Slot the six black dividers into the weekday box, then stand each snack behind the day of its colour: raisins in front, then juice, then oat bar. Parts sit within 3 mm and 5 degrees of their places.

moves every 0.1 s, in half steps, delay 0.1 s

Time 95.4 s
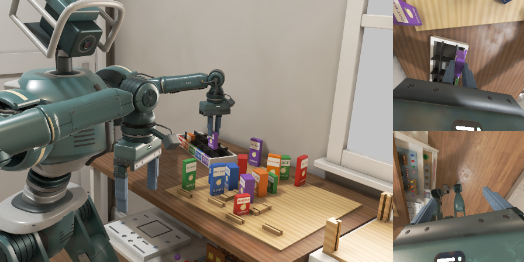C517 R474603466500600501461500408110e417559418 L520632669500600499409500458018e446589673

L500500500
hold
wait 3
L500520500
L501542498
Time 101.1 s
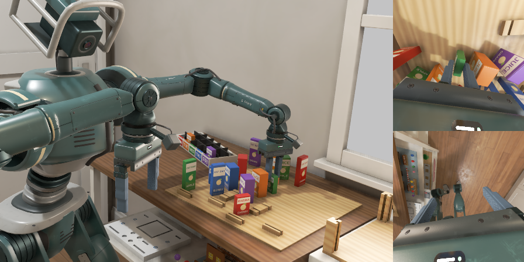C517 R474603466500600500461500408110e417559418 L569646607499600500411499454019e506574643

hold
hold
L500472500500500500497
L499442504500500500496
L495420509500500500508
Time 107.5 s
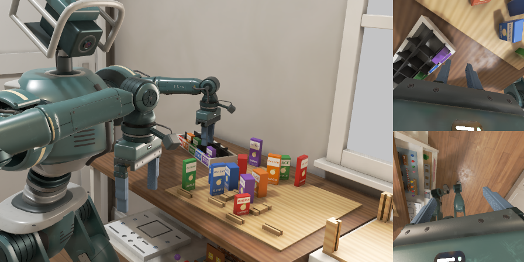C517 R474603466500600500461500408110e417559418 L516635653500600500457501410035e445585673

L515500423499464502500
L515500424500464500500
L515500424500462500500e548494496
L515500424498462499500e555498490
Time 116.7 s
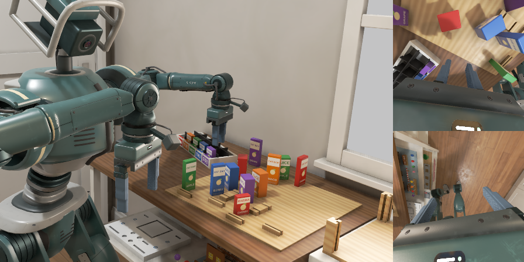C517 R474603466500600500461500408110e417559418 L525628631500600500454500411035e464580671

L521500408500464500500
L521500408498464499500
L521500408498462499500
L520500409500462500500
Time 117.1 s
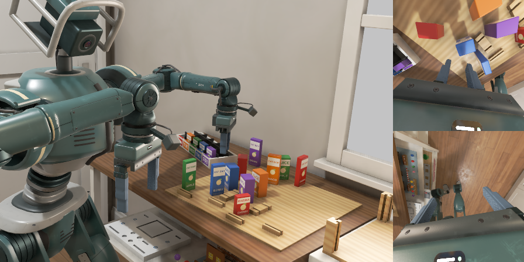C517 R474603466500600500461500408110e417559418 L529628612500600500479500402035e480577665

L521500408500462500500
L521498408498464499500
L521498408498464499500
L520500409500462500500e567486437
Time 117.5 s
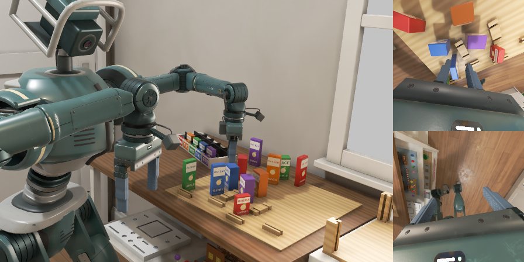C517 R474603466500600500461500408110e417559418 L533628594500600500503500400035e492575657

L519502411500462500500e562486435
L520504416498464499500e552488438
L518512421498472499500
L516520427500480500500
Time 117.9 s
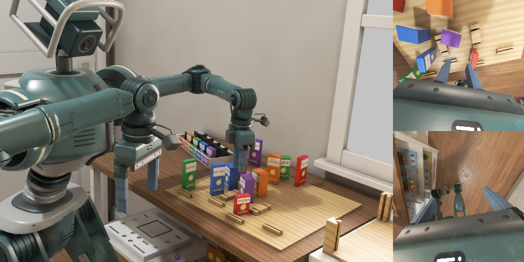C517 R474603466500600500461500408110e417559418 L538628573500600500533500405035e508572640

L511532446500490500500
L506536470
L502524488
hold
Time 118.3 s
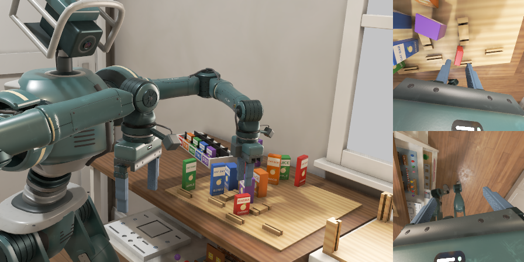C517 R474603466500600500461500408110e417559418 L540635563499600500539500408035e512574632

L500500500
hold
hold
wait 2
L501522503500498500500
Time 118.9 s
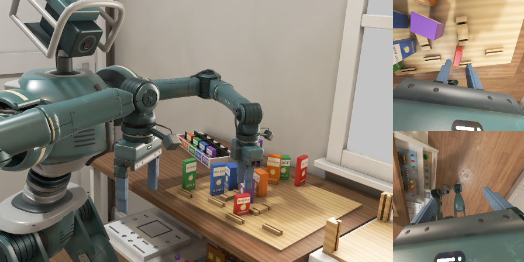C517 R474603466500600500461500408110e417559418 L540635563500600500539500408035e512574633

L501546504
L500554506
L499544502
L500526500
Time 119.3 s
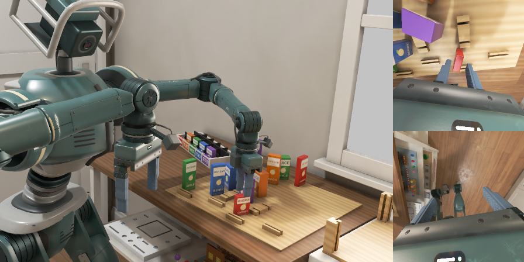C517 R474603466500600501461500408110e417559418 L540644564500600500539500408035e513578633

hold
hold
L499500502500500500482
hold
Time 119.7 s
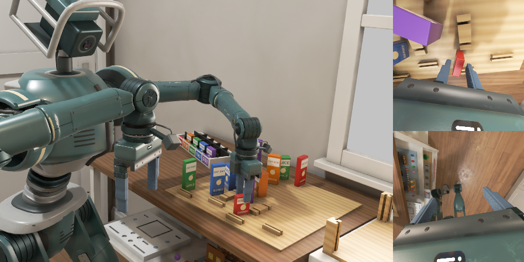C517 R474603466500600501461500408110e417559418 L540646564500600500539500408035e513578632

L500500500
hold
hold
hold
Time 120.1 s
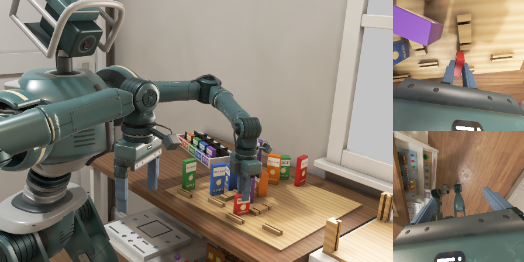C517 R474603466500600501461500408110e417559418 L540646564500600500539500408018e513578633

L500472500500500500497
L500444500500500500496
L499422504500500500508e495468507
L496414511e491466512
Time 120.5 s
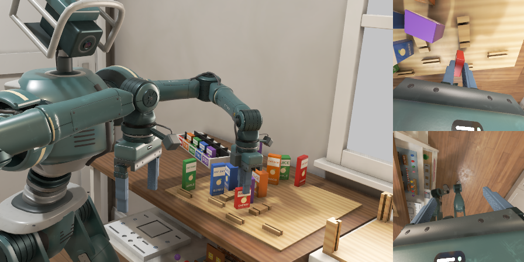C517 R474603466500600501461500408110e417559418 L540636564500600500539500408018e512574634

L494414523e483466524
L488420538
L483430558500506500500
L479444575500514500500
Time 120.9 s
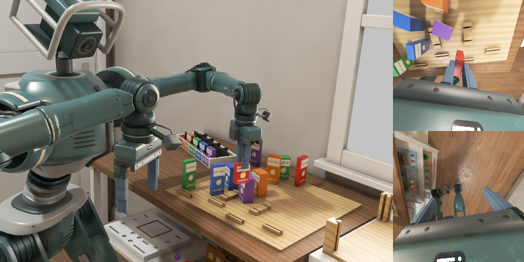C517 R474603466500600501461500408110e417560418 L537619572500600500538500407018e507569641

L474464590500524500500
L472482601502532501500
L471496604502534501500
L470502606502534501500
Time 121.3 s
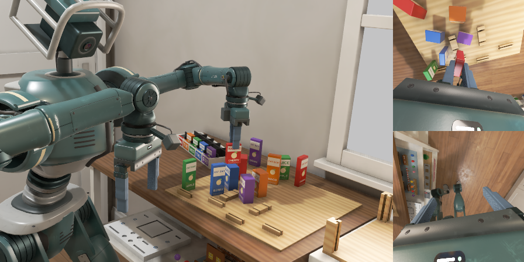C517 R474603466500600501461500408110e417560418 L532614590500600500520500402018e497571652

L469506608502532501500
L469506608500532500500
L469506608500532500500
L469506608502532501500
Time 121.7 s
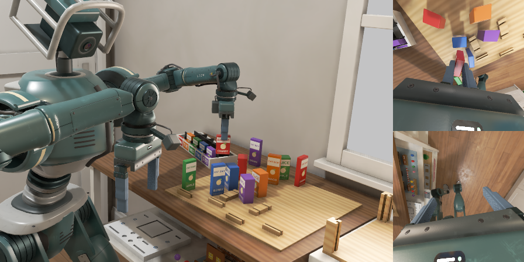C517 R474603466500600501461500408110e417560418 L525615616500600499494499400018e474579668

L469506608502532501500
L470506606502532501500
L470506606500532500500e418502515
L469506608500534500500e415482512
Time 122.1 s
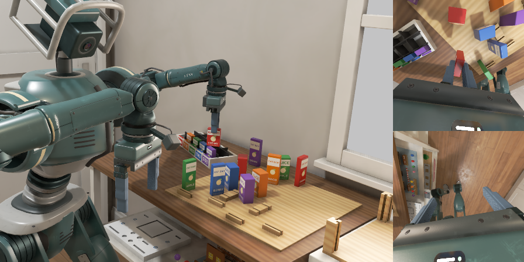C517 R474603466500600501461500408110e417560418 L519616639500600499471499404018e455582673

L468506607502534501500e421468508
Re502500501 L468506605502532501500e427460501
L470504606500532500500e435462498
L472504607500534500500e450482497
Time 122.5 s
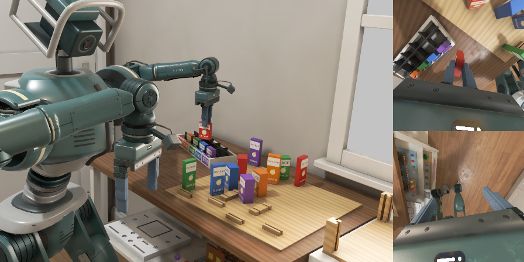C517 R474603466500600501461500408110e417559418 L513617659500600500452499413018e442577674

L469504608501534498500
L469506608502532501500
L469506608502532501500
L470506606500534500500e490504498
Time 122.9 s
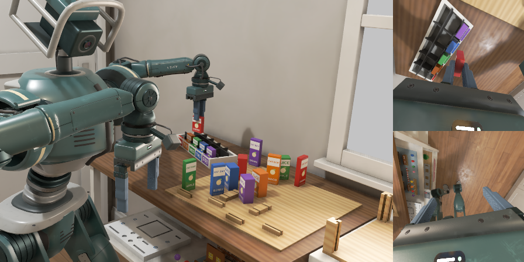C517 R474603466500600501461500408110e417559418 L506618682500600499432499427018e433574673

L468506605500534500500e498506499
L471508604502534501500e504500499
L472512601502536501500e516502504
L474518597500536500500
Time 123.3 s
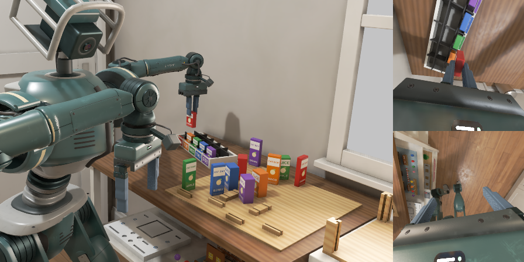C517 R474603466500600501461500408110e417560418 L500620705500600499416499445018e433574673

L476532589501524498500
L480544578
L487546553502502501500
L494544528
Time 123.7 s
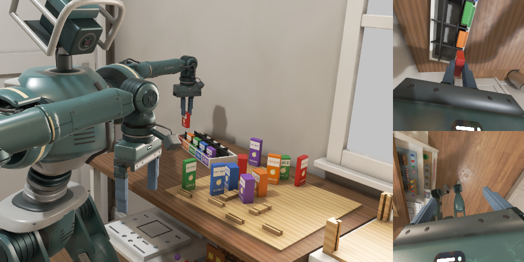C517 R474603466500600501461500408110e417559417 L494628724500600499410500457018e439576673

L501528509
hold
hold
hold
